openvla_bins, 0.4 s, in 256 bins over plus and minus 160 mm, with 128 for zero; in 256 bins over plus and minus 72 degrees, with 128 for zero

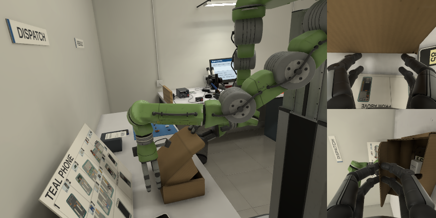R 119 94 805, -96 24 -14, 18 93 31, 0, tips 18 -8 145, 18 6 144, -18 6 144, -18 -8 145. L -44 254 736, 13 95 29, 20 27 -94, 90, tips 18 53 146, 18 -53 147, -18 -53 147, -18 52 147. Base. Camera 1320, -8 -95 -29

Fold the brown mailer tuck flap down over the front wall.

128 140 132 124 122 149 0 128 128 128 128 128 128 128 128 128 128 128 128 129 128 128 128 128 128 182 128 128 128 128 128 128 128 128 128 128 128 128 128 128 128
